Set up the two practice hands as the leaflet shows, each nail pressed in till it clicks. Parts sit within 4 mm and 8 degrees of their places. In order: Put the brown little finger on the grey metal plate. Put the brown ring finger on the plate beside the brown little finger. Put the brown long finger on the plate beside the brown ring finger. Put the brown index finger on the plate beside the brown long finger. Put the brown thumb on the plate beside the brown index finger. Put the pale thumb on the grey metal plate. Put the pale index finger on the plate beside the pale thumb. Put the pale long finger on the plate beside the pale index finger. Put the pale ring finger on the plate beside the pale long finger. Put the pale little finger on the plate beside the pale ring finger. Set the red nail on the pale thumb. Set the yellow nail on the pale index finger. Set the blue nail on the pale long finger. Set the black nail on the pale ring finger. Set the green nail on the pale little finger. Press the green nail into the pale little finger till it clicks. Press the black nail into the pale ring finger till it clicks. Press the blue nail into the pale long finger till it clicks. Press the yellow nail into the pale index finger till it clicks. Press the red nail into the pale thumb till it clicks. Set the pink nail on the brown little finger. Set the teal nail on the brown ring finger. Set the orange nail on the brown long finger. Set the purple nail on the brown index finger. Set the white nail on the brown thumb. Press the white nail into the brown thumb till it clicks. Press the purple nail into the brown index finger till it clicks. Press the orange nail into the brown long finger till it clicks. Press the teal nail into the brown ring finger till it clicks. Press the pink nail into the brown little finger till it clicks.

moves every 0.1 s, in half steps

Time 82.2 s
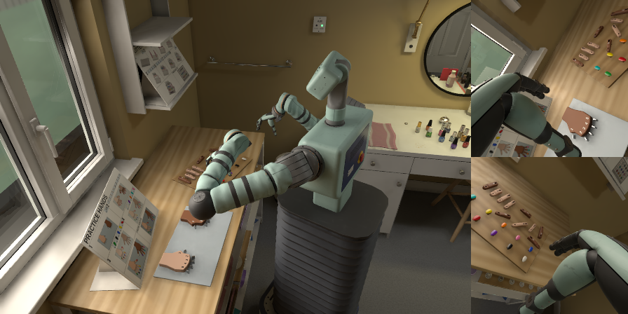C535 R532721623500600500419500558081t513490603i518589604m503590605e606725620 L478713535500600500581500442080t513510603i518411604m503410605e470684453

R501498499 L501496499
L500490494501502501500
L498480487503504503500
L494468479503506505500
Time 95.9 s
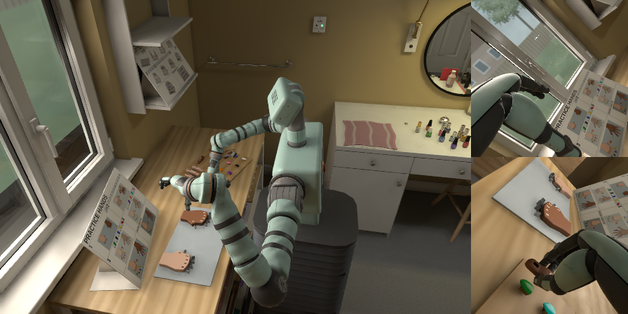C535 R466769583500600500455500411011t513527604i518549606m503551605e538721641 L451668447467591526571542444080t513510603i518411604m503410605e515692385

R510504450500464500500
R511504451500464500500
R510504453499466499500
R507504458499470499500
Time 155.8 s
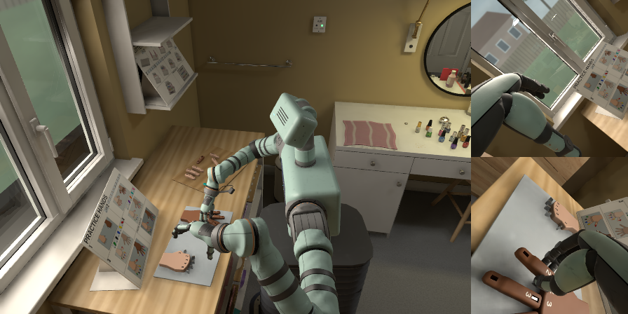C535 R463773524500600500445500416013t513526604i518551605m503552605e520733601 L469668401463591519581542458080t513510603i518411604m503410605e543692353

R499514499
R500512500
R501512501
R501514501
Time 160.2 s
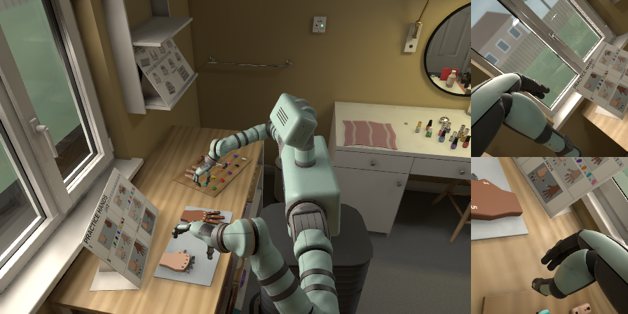C535 R453766582501600500404500473023t512521604i518557605m504557605e542714619 L468668401463591519581542458080t513510603i518411604m503410605e543692353

R486500600501532501500
R486502600501532501500
R486502600500532500500
R486504600500532500500
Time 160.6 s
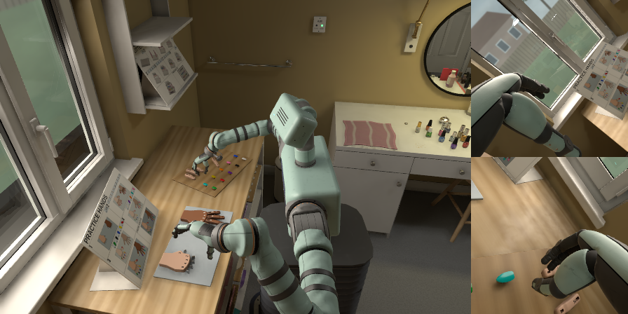C535 R449766604500600499400500497023t512521604i518557605m504557605e544711620 L469668401463591519581542458080t513510603i518411604m503410605e543692353

R486504600503532500500
R485506599503534500500
R485506599503534500500e481516491
R486508597501532501500
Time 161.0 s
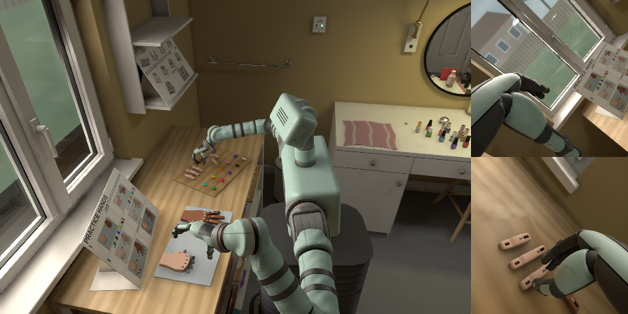C535 R446768627501600499403501522023t512521604i518557605m504557605e541712619 L469668401463591519581542458080t513510603i518411604m503410605e543692353

R487508593501530501500
R488508580503526500500
R490506566503522500500
R493504547503516500500
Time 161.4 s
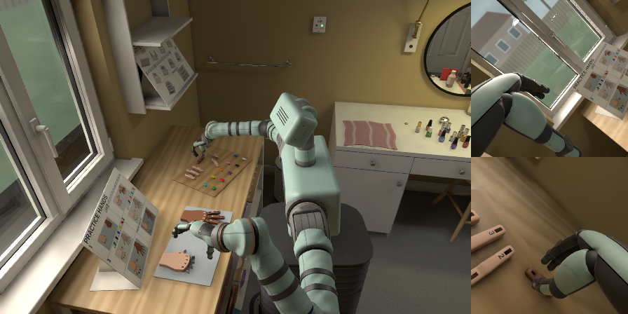C535 R443770645500600499409501542022t512521604i518557605m504557605e534715617 L468668401463591519581542458080t513510603i518411604m503410605e543692353

R496502531503510500500
R498500514501506501500
hold
hold
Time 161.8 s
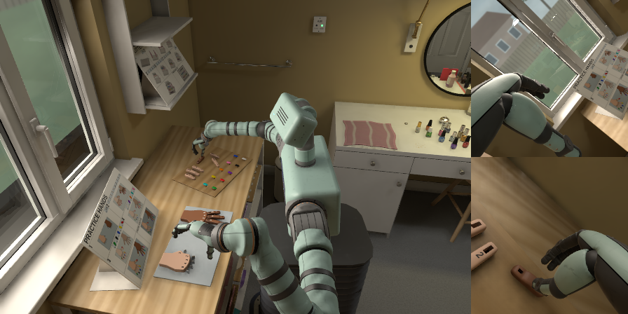C535 R442771650500600500411500546023t512521604i518557605m504557605e532715616 L469668401463591519581542458080t513510603i518411604m503410605e543692353

R501498499
hold
hold
R501496499
hold
R501496499
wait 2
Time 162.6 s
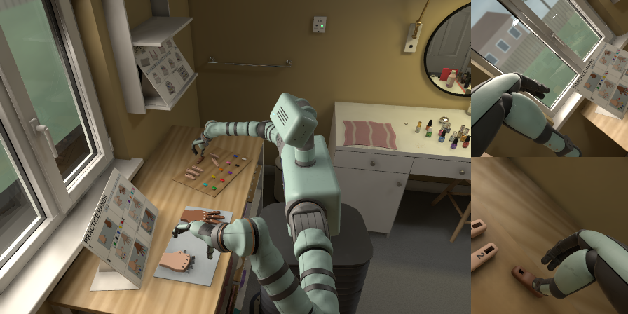C535 R442771650500600500411500546023t512521604i518557605m504557605e532715616 L469668401463591519581542458080t513510603i518411604m503410605e543692353

R503508500t500497500i500503500m500503500
R504520498t500495500i500505500m500505500
R504528498500498500500t500496500
R503534500
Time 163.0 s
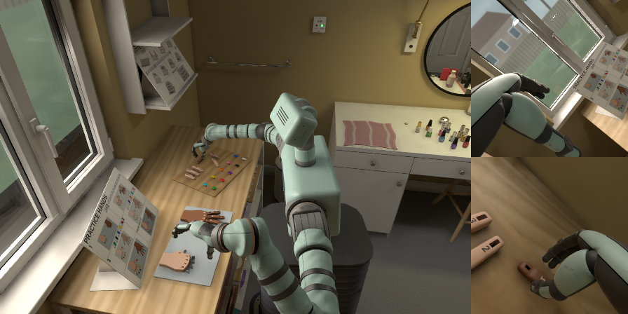C535 R443776650500600500411500546031t512517604i518561605m504561606e531717615 L469668401463591519581542458080t513510603i518411604m503410605e543692353

R503530500
R503520500
R501508499
hold
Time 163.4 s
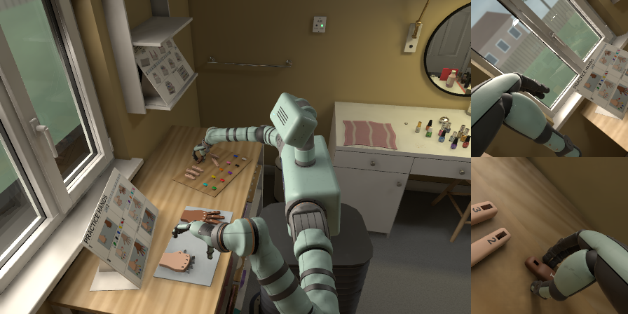C535 R443781650500600500411500545032t512517604i518562605m504562606e530720614 L469668401463591519581542458080t513510603i518411604m503410605e543692353

hold
Rt500503500i500497500m500497500
Rt500505500i500495500m500494500
Ri500495500
Rt500504500i500495500m500494500
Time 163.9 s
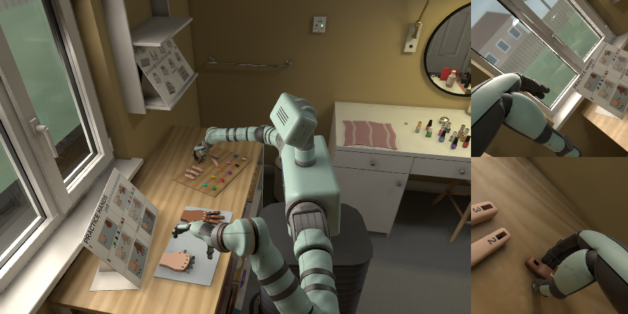C535 R443781650500600500411500545023t512521604i518557605m504557606e530720614 L469668401463591519581542458080t513510603i518411604m503410605e543692353

Rt500504500i500495500m500494500
Ri500495500m500494500
Rt500499500i500494500m500499499
R503498500t500501500i500499500m500498499
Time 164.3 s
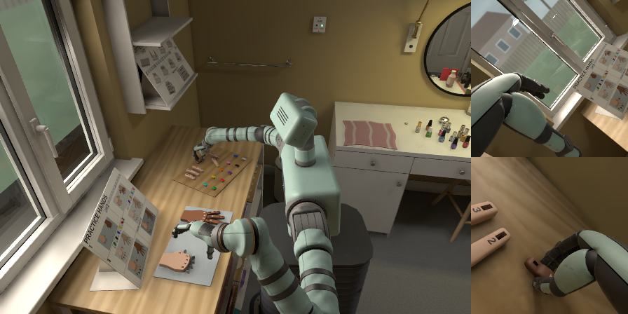C535 R443781650500600500411500546017t512522605i518552606m504552606e530720614 L469668401463591519581542458080t513510603i518411604m503410605e543692353

Rt501506499i500498499m500497499
Rt501511497i500496498m500496499
Rt501513497i499494498
Rt501511497m500496498
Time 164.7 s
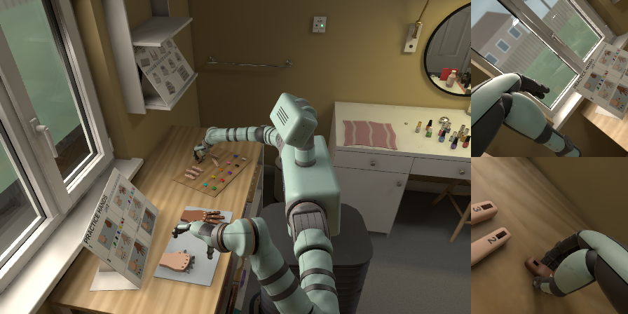C535 R443781650500600500411500546015t513524604i518552605m504552606e530720614 L469668401463591519581542458080t513510603i518411604m503410605e543692353

Rt501511497i499493498m500495498
Ri500493498
hold
R501494499
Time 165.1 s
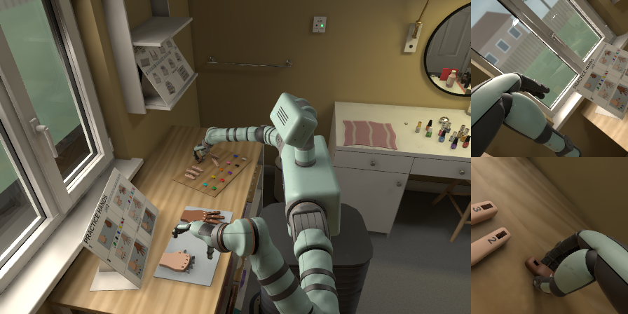C535 R443781650500600500411500546015t513524604i518552605m503552605e530720614 L469668401463591519581542458080t513510603i518411604m503410605e543692353

R501482499
R501468499
R502456486500496500500
R505450467500492500500
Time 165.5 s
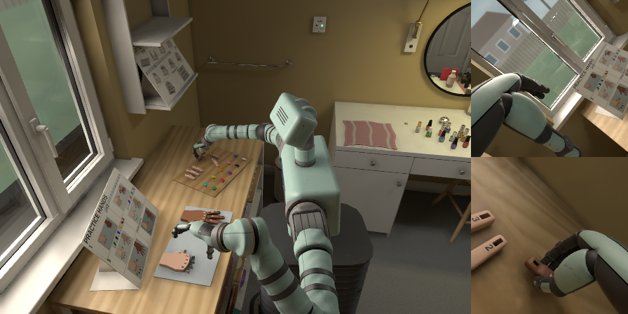C535 R443775648500600500410500544015t513524604i518552605m503552605e532717616 L468668401463591519581542458080t513510603i518411604m503410605e543692353

R506458439500486500500
R506470412499482499500
R507480399499480499500
R505486395499480501500
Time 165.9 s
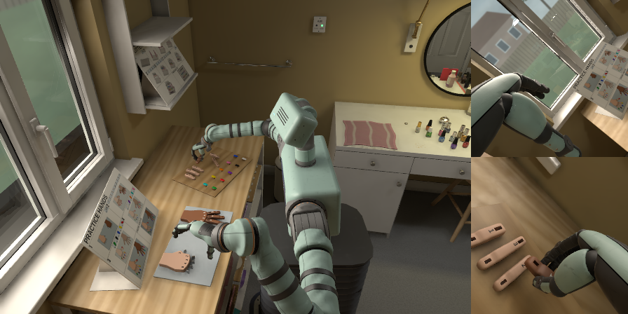C535 R444768631501600501406500533015t513524604i518552605m503552605e538714618 L469668401463591519581542458080t513510603i518411604m503410605e543692353

R506490393497480500500
R509492393499480499500
R508492395499480499500
R506494393497480500500
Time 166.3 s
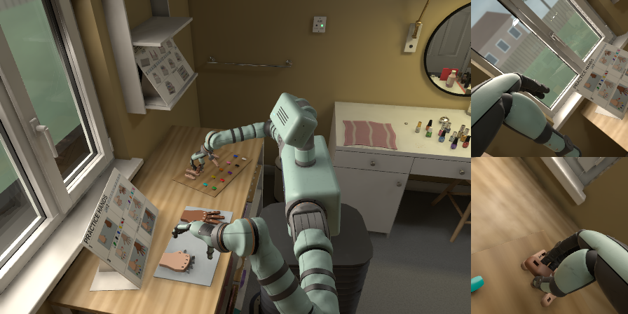C535 R445767608501600501402500519015t513524604i518552605m503552605e540715618 L469668401463591519581542458080t513510603i518411604m503410605e543692353

R508496392497480500500
R506496393499480499500
R506498393499480499500
R508500395499480501500
